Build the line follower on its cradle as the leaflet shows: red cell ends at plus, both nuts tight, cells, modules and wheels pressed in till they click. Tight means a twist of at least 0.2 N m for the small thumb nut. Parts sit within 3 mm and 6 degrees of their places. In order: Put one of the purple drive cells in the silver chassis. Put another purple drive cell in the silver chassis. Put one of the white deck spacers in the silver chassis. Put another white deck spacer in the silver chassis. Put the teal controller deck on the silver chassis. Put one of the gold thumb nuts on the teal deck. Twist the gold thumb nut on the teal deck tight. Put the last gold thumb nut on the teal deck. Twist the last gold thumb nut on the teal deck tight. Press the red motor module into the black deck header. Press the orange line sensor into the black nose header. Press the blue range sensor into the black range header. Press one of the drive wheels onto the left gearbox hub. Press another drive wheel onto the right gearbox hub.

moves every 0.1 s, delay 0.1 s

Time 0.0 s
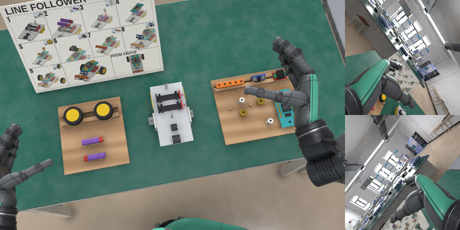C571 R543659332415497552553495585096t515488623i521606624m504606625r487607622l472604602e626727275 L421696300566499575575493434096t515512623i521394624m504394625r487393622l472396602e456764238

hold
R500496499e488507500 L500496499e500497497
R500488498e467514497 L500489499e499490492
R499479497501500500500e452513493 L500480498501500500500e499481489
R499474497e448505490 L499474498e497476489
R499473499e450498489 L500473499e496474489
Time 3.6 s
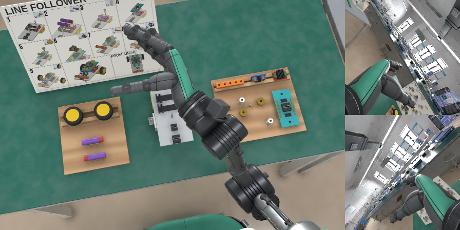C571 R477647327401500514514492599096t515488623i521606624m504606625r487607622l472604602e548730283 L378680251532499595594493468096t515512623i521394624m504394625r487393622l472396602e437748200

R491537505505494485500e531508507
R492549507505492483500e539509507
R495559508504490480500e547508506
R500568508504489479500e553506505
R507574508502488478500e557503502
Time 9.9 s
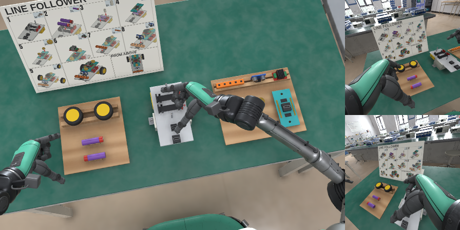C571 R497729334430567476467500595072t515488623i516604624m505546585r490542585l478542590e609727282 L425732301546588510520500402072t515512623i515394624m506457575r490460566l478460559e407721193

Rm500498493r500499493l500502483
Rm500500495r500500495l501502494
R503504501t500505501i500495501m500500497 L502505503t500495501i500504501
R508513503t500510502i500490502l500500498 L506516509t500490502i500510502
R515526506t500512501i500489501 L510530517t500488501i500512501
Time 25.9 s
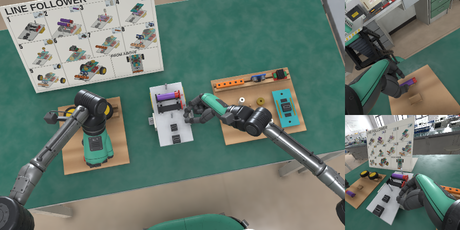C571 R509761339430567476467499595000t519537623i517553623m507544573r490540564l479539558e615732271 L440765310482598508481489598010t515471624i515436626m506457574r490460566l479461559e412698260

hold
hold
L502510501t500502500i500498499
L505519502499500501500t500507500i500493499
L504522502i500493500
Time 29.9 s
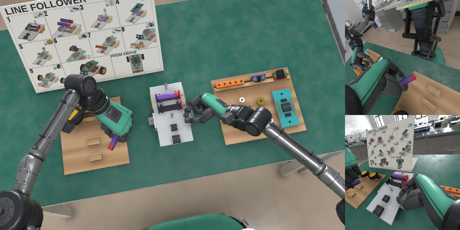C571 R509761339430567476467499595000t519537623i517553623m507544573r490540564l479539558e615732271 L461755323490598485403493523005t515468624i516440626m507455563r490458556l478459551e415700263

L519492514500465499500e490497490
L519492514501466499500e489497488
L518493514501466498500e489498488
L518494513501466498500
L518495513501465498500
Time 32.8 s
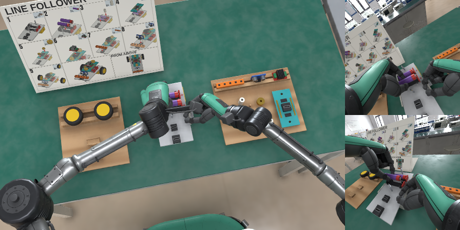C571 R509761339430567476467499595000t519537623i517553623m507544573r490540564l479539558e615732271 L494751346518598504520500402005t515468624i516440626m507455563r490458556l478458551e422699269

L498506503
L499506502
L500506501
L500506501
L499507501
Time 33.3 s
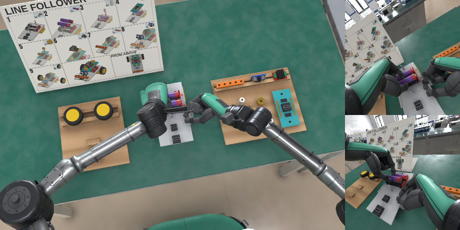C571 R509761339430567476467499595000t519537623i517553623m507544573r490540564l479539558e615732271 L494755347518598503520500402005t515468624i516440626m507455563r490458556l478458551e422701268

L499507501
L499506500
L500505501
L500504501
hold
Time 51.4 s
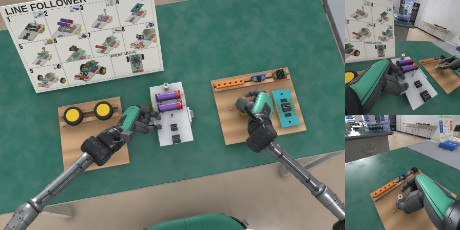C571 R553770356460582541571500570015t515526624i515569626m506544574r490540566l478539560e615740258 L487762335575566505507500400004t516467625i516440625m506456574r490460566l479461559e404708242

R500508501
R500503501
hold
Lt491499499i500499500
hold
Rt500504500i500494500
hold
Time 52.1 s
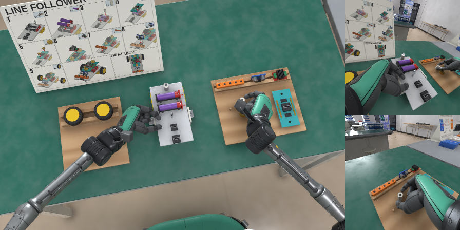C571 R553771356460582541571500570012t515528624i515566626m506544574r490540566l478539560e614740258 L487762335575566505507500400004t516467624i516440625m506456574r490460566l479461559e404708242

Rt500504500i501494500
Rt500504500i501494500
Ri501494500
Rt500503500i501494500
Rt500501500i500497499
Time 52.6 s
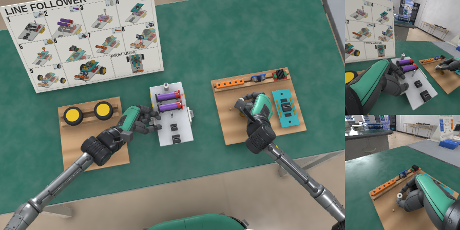C571 R553771356460582541571500570005t515531624i516559626m506544574r490540566l478539560e614740258 L487762335575566505507500400004t516467624i516440625m506456574r490460566l479461559e404708242

Rt500506498i500494497m500500499r500500499l501500499
Rt501510497i501491496m500500497r500500497l501500497 Li499499501
Rt501512496i502490496 Lt491499500
R499494501m500500497r500500497l500500497
R498483501m500500497r500500497e503496506
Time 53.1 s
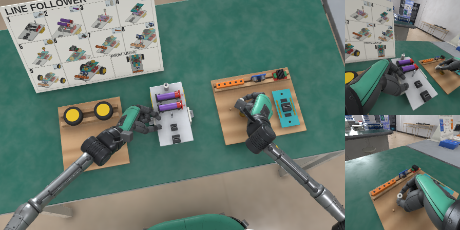C571 R553770356460582541571500570003t515533624i516558625m506544571r490540563l479540556e614740258 L487761335575566506507500400003t516467625i516440626m506456574r490460566l479461559e404708242

R489471499m500500497r500500497l501500498e499497510
R476464494m500500497r500500497l501501498e489502515
R461464490e476507518 Lt491500499
R451468487m500500497r500501497l500500498e466510520
R445472485500499501500e459510521 Li499498500
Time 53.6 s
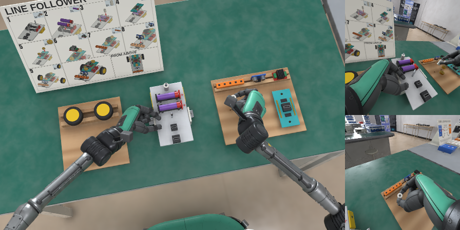C571 R539754351460582541571500570003t515533624i516558625m507544567r490540559l479540553e606741265 L487761335575566505507500400003t516467625i516440626m506456574r490460566l479461559e404708242

R443476484m500500497l500500498e455509520
R442478484e452506519
R441481484i501490497m500501498r499501499l500501499e449502518 Li499498500
R443485484500500500500e451500515 Lt492500499
R446488484e454498511
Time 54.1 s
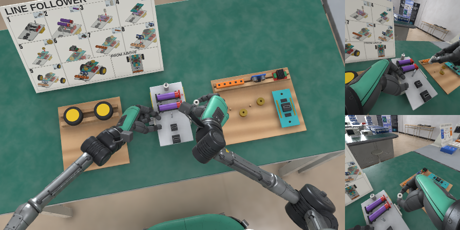C571 R508743341459581541571500570003t516533624i516558625m507545563r490541557l478541551e582744274 L487762335575566505507500400004t516467625i516440625m506456574r490460566l479461559e404708242

R458496488500500501500m500500499r500501499l500501499e465498506
R475506494 Lt492500499
R490512498
R497509500
hold
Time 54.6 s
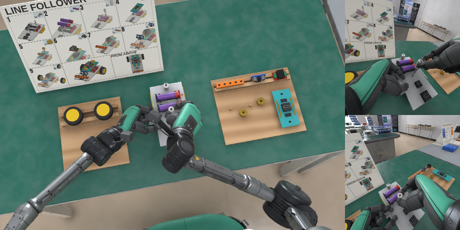C571 R498745338458581541571500570003t516533624i516558625m507545562r490542556l478542550e572744275 L487762335575566506507500400004t516467624i516440625m506456574r490460566l479461559e404708242

Lt492499499
R500501501
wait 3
R500501501500500499500
R501503502500500498500 Li499497500
R501505502501500497500
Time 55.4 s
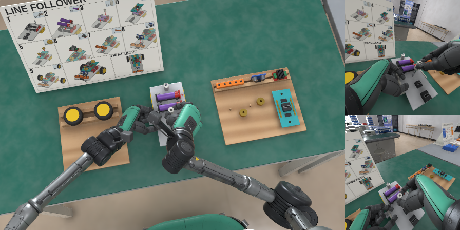C571 R498746339460582541571499571003t516533624i516558625m507545562r490542556l478542550e573744275 L487762335575566506507500400004t516467624i516440625m506456574r490460566l479461559e404708242

R501507502 Lt491498499
R500507501
R500507501 Lt491498500i499498501
R500506501
R500506501
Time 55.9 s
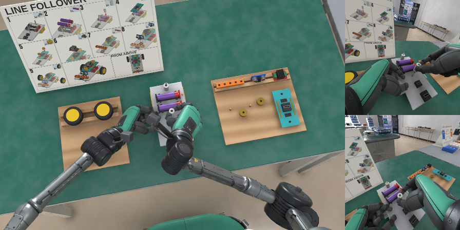C571 R499748339461582542571498571003t516533624i516558625m507545562r490542556l478542550e573744274 L487762335575566505507500400004t516466625i515439625m506456574r490460566l479461559e404708242

R500507501 Lt491499499
R500507501
R500507501 Li499499501
R500507501
R500507501
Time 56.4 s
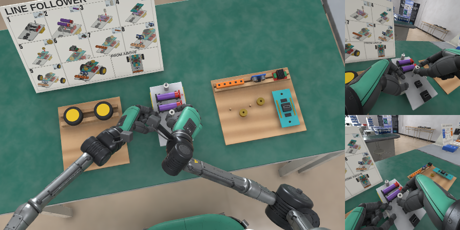C571 R499751339461582542571498570003t516533624i516558625m507545562r490542556l478542550e574745273 L487762335575566506507500400004t516467625i515440626m506456574r490460566l479461559e404708242

R500509501 Lt492499499
R500507502
R500506501 Li500498500
R500506501
R500507501
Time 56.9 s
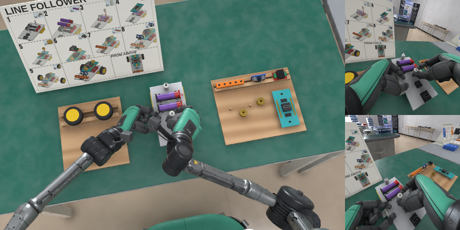C571 R499755339461582542571498571003t516533624i516558625m507545562r490542556l478542550e575746272 L487762335575566506507500400004t516467625i516440626m506456574r490460566l479461559e404708242

R500507501 Li499498500
R500505501
R500504501
Li499498500
hold
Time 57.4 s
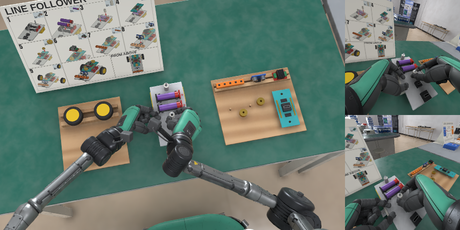C571 R499757339461582542571498570003t516533624i516558625m507545562r490542556l478542550e575746271 L487762335575566505507500400004t516467625i515439625m506456574r490460566l479461559e404708242

hold
Rt500508498r500501500
Rt500504499i501495499
Rt500499500i500501500r500499500
Rr500499500
Rt500499500i500502500 Li499499501
Rt500498500i500502500
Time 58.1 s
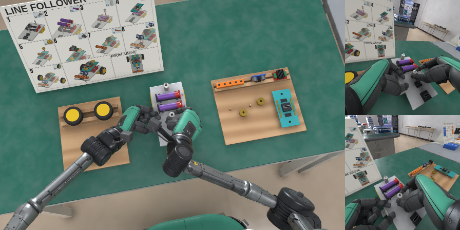C571 R499757339461582542571498571007t516531624i516561626m507545562r490542556l478542550e575746271 L487762335575566506507500400004t516467625i515440626m506456574r490460566l479461559e404708242

Rt500496500i499504500
Rt500494500i499507500m500499505r500500503l501498502
Rm500499504r500499503l501498505 Li499498500
Ri500504500m500499507r500499507l500499504
Rt499500501l499501504
R499491501m499501504r500499504l500499504
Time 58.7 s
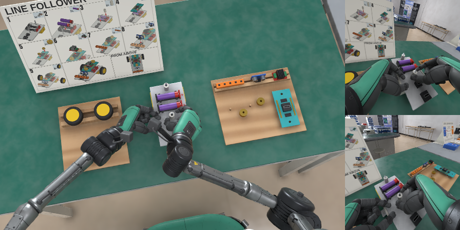C571 R499757339461582542571498571016t515525624i515568626m507543570r490541563l478540555e575746271 L487762335575566506507500400004t516467625i515440625m506456574r490460566l479461559e404708242

R500478501m500500502r500500502l501499504 Lt492499498
R510469503499497498500m500500502r500500502
R525468506498492495500m500500502r500500502
R543477509497487491500m500500502e540490510 Lt492499499
R557491511496483489500m500500502e558488504
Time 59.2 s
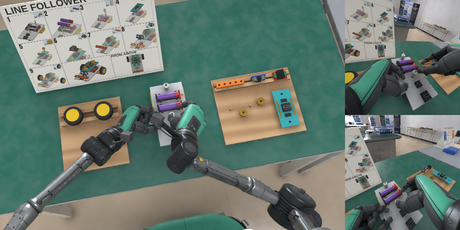C571 R508744340462585537563495577015t515526625i515568626m506544573r490540566l479539559e582743275 L487762335575566506507501400004t516467624i516440625m506456574r490460566l479461559e404708242

R564501512495480488500e568485496 Lt492499500
R566505511495479488500e569481489
R565506511495480487500e566475486
R564509511495480487500e563469483
R564511512495480487500
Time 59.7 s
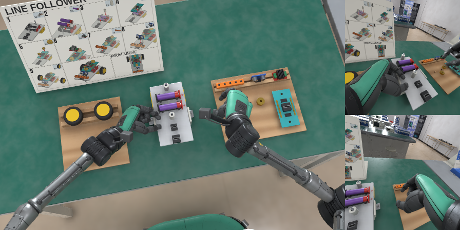C571 R541747345473595518531491595015t515526625i515568626m507544574r490540566l479539559e615732270 L487762335575566506507500400003t516466624i515439625m506456574r490460566l479461559e404708242

R564514511495480488500
R563517511495480488500
R562519510496481488500
R559519510496482488500
R555518509496483489500
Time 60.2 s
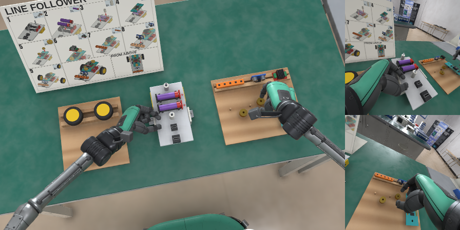C571 R570754349489599505499494600015t515526625i515568626m507544574r490540566l479539559e637712260 L487762335575566506507500400003t516466624i515439625m506456574r490460566l479461559e404708242

R544515508497486491500 Lt492500500
R531511506498490494500
R517507504498495497500
R508504502499498498500 Lt491501500
R503502501500499499500
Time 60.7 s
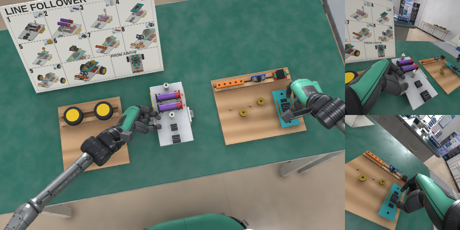C571 R587760352500600500481500598015t515526625i515568626m507544574r490540566l479539559e641704258 L486762335575566505507500400003t516466624i515439626m506456574r490460566l479461559e404708242

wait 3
Lt491502499i499500500
hold
R498506501t500498500i500501500
R496514500
R496520500
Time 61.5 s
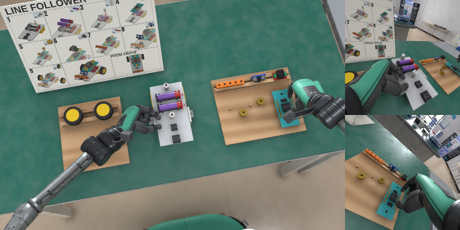C571 R587763352500600500480500598017t515524625i515569626m507544574r490540566l479539559e641705258 L486762335575566506507500400004t516467624i516440625m506456574r490460566l479461559e404708242

R498520500
R499517500
R500513500
R500509501
hold
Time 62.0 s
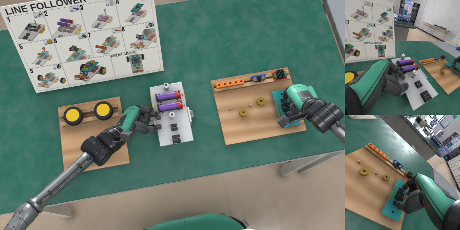C571 R586770351500600500480500598017t515524625i515569626m507544574r490540566l479539559e639709258 L486762335575566506507500400004t516467624i516440625m506456574r490460566l479461559e404708242

Li500499500
hold
Ri499501500
Rt500506500i499496500 Li499499500
Rt501507500i500495500 Lt491502500
Rt500507500i500494500
Rt500506500i500499500
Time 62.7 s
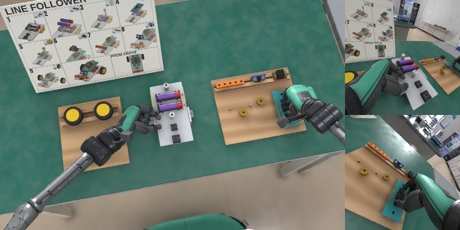C571 R586770351500600501480500598012t515528625i515567626m507544574r490540566l479539559e639710258 L486762335575566506507500400003t516467624i515440625m506456574r490460566l479461559e404708242

Rt500507498i501492498
Rt501514495i502485495m500500497r500500497l500500498
R500502501t502521492i504478492
R500501501m500500497r500500497l501500497
Ri503480493m500500497r500500497
Rm500500497r500500497l501501498
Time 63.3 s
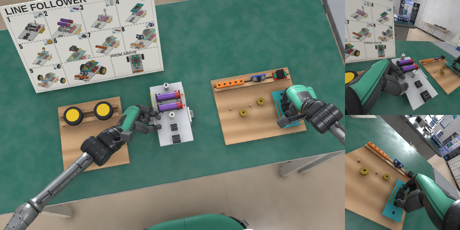C571 R586770351500600500480500598009t515530624i515565625m507544570r490540562l479539556e639710258 L486762335575566505507500400003t516467624i515439625m506456574r490460566l479461559e404708242

Rm500500497r500500497l500500498 Li499499501
hold
Rm500500497r500500497l500500498
hold
R499491501m500500497r500501498l500501498
R498477501 Lt492502500
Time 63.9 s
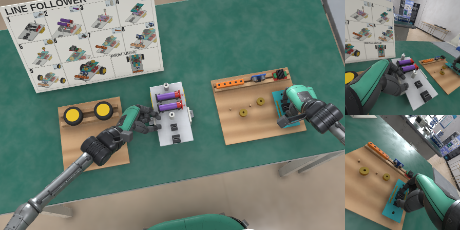C571 R586770351501600500480500598009t515530624i515565625m507544566r491540558l479540553e639709258 L486762335575566506507500400003t516467624i516440626m506456574r490460566l479461559e404708242

R485466502m500501498r499501499l500501499
R467463501
R449468501499500500500
R440474502r500502499l500501499 Li500498499
R435479502
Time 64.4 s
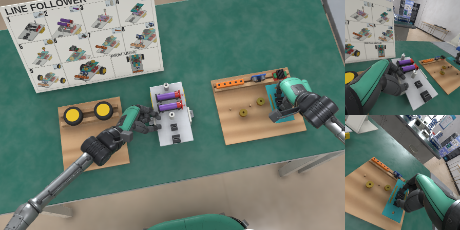C571 R569753351501600500480500598010t515530624i515565625m507545563r490541557l478541552e632716266 L486762335575566506507500400003t516467624i516440626m506456574r490460566l479461559e404708242

R434481502
R433484501
R433486501 Li500500501
R432489501 Lt491502500
R432491501
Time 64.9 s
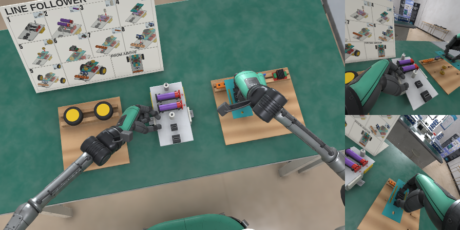C571 R539745351501600500480500598010t515530624i515565625m507545563r490543556l478542551e608726284 L486762335575566505507500400004t516467624i516439625m506456574r490460566l479461559e404708242

R432494501e446501526
R432495501e445497523 Li499500500
R435497501e446495518
R439499500e448495513 Lt491502500
R456504501e463496506
